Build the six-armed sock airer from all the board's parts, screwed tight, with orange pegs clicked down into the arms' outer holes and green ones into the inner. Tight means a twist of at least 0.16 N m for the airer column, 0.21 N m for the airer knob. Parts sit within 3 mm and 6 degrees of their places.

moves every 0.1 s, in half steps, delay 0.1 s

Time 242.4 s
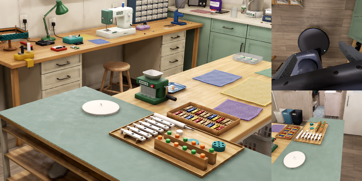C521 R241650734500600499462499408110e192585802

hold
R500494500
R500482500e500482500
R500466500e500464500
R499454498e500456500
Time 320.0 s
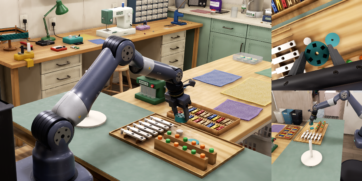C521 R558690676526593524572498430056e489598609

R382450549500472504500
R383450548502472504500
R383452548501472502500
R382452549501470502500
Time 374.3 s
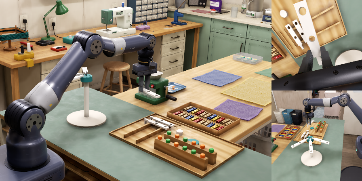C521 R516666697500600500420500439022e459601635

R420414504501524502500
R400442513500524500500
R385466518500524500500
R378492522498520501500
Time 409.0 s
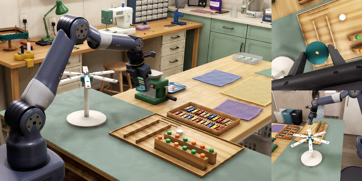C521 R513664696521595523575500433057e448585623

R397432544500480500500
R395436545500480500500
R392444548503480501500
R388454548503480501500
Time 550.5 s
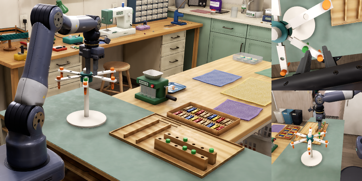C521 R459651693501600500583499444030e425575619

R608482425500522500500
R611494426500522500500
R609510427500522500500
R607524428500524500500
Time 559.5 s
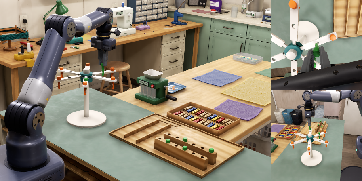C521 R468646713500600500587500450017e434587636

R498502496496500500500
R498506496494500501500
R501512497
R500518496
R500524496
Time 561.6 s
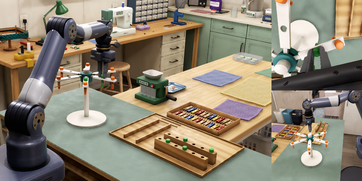C521 R468660713500600497587499450017e435589638

hold
R500498496
R500498496500500500500
hold
hold
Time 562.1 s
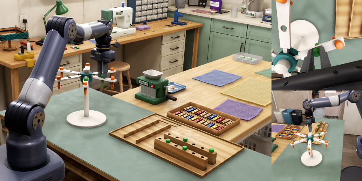C521 R468660713500600498587499450017e434589638

hold
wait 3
R501498497500500500513
hold
hold
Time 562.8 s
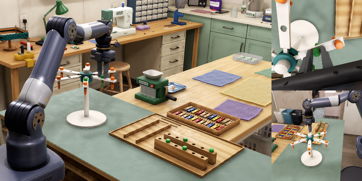C521 R468660713500600497587499450027e435589638

hold
R498498496
R500484496
R502462495
R521450484502504499500
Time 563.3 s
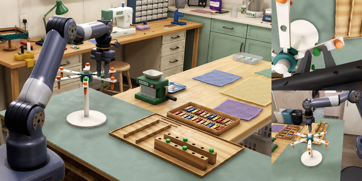C521 R468659713500600497587499450030e434589638

R549452464503510496500
R577460442504514494500
R594466427504516494500
R604482420504518494500
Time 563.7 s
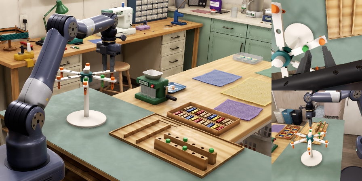C521 R480649704503600499582497443030e438584630

R608504419505520491500
R605528422505520491500
R600542427506520493500
R599556427507520492500
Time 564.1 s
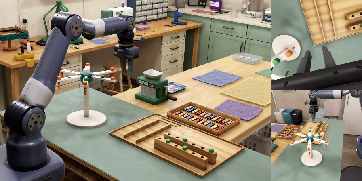C521 R500650689508600502574495433030e443583623

R595562429507518492500
R593568430506518493500
R591568431506518493500
R591570431506518493500
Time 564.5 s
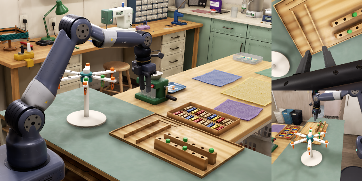C521 R521663674513599505564496423030e452584618

R592566433507518492500
R590568433507518492500
R591568431508518494500
R583562437506516495500
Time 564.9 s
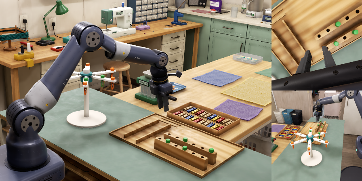C521 R544681658519598508551497414030e467593613

R570552447506514495500
R553542462505512496500
R538534473503508496500
R525528484503504496500
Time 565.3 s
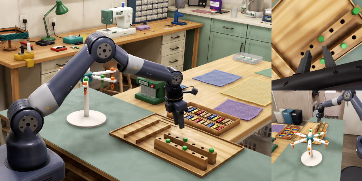C521 R557691648522597510543500410030e474599611

R514524491501502497500
R507516497
R502506499
hold
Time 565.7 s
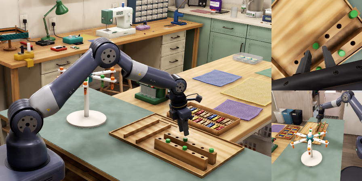C521 R562697646524597511541500409030e478603610

R497498499
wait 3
R496498500
hold
hold
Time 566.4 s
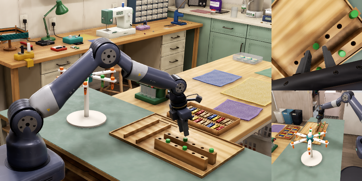C521 R561697646524597510541500409030e478603611

hold
R501510502
R504520505
R507528506
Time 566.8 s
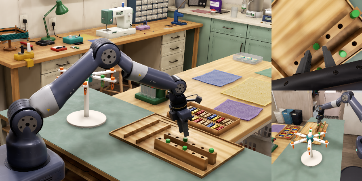C521 R562699646524597510541500409030e478603611

R508528503
R505524502
R503518501
R500508500
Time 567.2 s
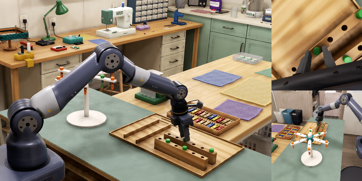C521 R563704647524597510541500409030e481608612

hold
R499498498
R499498498500500500483
hold
hold
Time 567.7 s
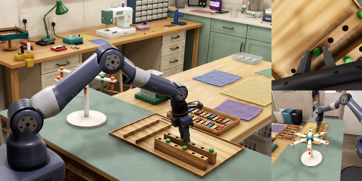C521 R564705647524597510541500409024e481609612

hold
hold
hold
R497478499
R497454499
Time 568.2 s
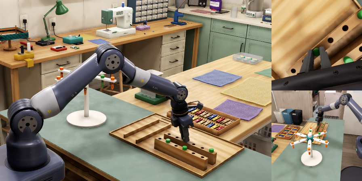C521 R564705647524597510541500409018e481609612

R498426501
R494406505500498500500
R470406525500492500500
R445416548499486503500
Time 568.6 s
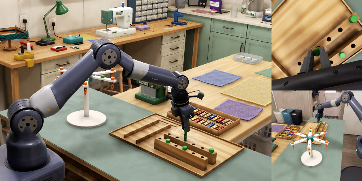C521 R563691648524597511542500409018e477602611

R426430563499482503500
R417438572499478503500
R412440576498476501500
R410442577498476501500
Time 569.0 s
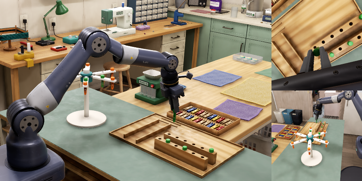C521 R549675661521597513553500415018e466593614

R410442577501476502500
R412442576501478502500
R414442576501478502500
R412444576501476502500
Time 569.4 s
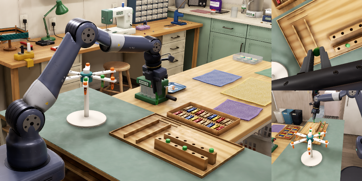C521 R530663678518597515567499426018e455586618

R413444574501476502500
R410444577501476502500
R409446580500476500500
R409452580502476499500
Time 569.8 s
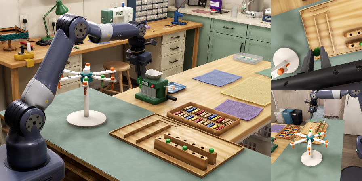C521 R511651695514597518579500439018e446584622

R408460578503478501500
R406466582503476501500
R406478582502476499500
R406488582502476499500
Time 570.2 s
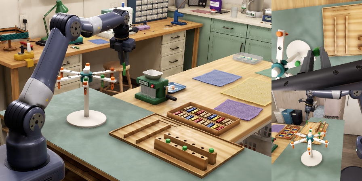C521 R489641715511597522590500456018e438586631

R412498576502478499500
R426504563503482501490
R445506548503486501500
R461508534502490499500
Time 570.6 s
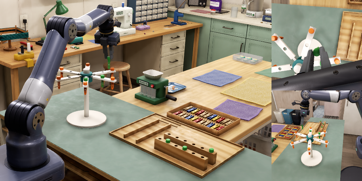C521 R471641731508597524595500470017e434591640

R474512519
R485516509501498502500
R496510500501498502500
R501502497
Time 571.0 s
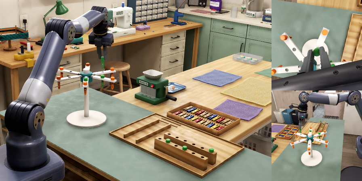C521 R466644736507597525596500473017e433592642

hold
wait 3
R502498495
hold
hold
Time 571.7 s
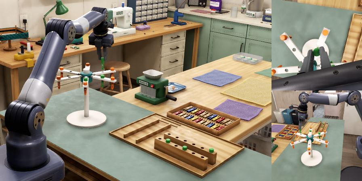C521 R466645736507597525596500474017e433592642

hold
R500502496501500497500
R500510496
R500514496
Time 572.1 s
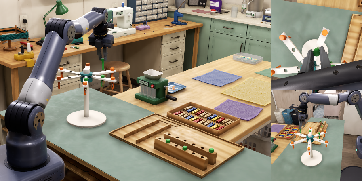C521 R466645736508597525596499474017e433592642

R500518496
R500524496
R501528497
R501530497
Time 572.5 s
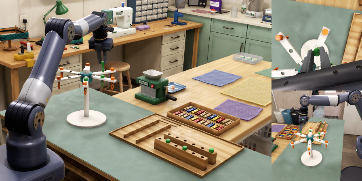C521 R466650735508596525596499474017e432591641

R500530496
R500530496
R500528496
R501524497
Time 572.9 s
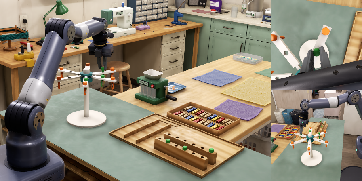C521 R466658735508597525596499474017e433592642

R501520497
R500520496
R500524496
R500526496
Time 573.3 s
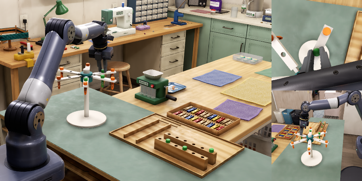C521 R466660736508596527596499474017e433592642

R500522496
R500506496
R498492496
R498490496
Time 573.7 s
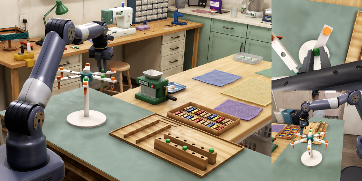C521 R466660735508596526596499474017e433592642

hold
hold
hold
R500494496501500502513
hold
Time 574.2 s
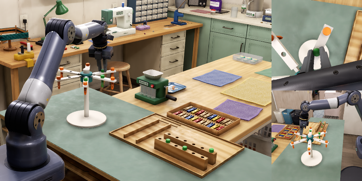C521 R466660735508596525596499474017e433592642

hold
hold
R501488497
R501470497
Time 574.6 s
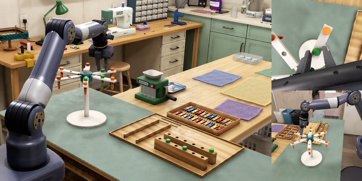C521 R466659735507596525596500474030e433592642

R516462482500504500500
R542468458500512500500
R570478432498518501500
R587486417497522499500
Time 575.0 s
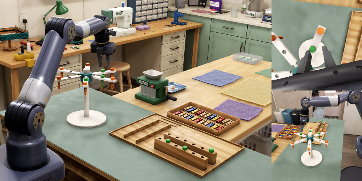C521 R471653731508596525595500470030e434590639

R596494407497526499500
R596500407498526501500
R598506408499526498500
R596516409499526498500
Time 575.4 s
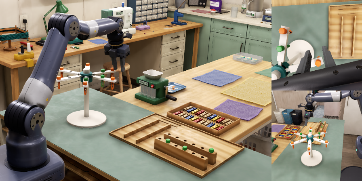C521 R493652711513597521587499451030e440584627

R596524407499528498500
R593530410499528498500
R594534412499526498500
R594540412499526498500
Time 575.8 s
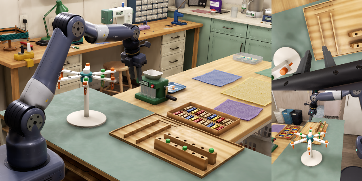C521 R513658691518597518576498434030e448583620

R592544413501526497500
R588544415501526497500
R589544412501526497500
R590546414501526497500
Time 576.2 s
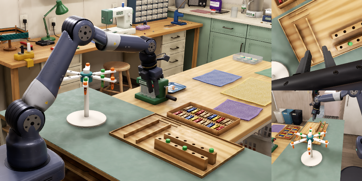C521 R531666675521597515563498423030e454585617

R589544416502526495500
R590544414502526495500
R589544412503526496500
R588544415503524496500
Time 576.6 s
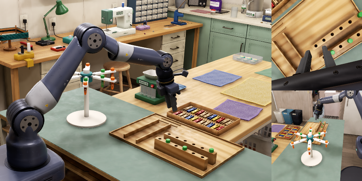C521 R553677654527596511545498411030e469593611

R589544416502524495500
R587544417502526495500
R583540422503524496500
R570534432503520496500
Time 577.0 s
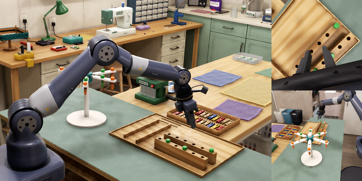C521 R573687636531595508527499404030e481604605

R555530448503516496500
R539524464501510497500
R527522477501506497500
R516522488501504497500
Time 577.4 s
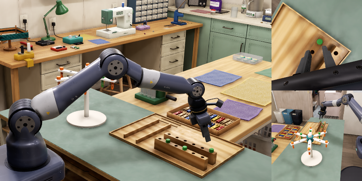C521 R583693626533594506518500402030e486611602

R509516496
hold
hold
hold
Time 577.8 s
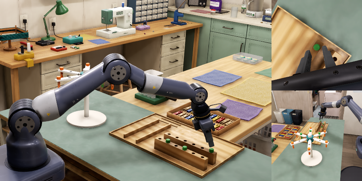C521 R586697625534594506516500401030e489615602

hold
hold
hold
R496498502
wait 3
R500508500
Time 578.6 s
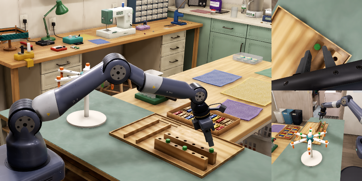C521 R586697625534594506516500401030e488615602

R504520498
R506528499
R508528498
R506522499
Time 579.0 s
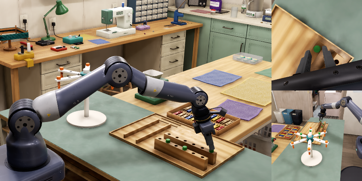C521 R587702625534594506516500401030e490618602

R504518500
hold
hold
R497498499500500500483
